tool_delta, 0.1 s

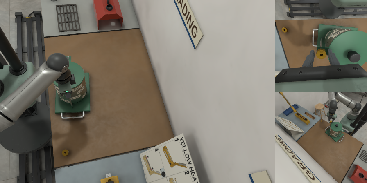R -198 934 465, 0 100 0, -30 0 95, 41. Base. Camera 1149, 12 88 46, 99 -13 0

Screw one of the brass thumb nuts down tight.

R500500500500500526460 B500500500
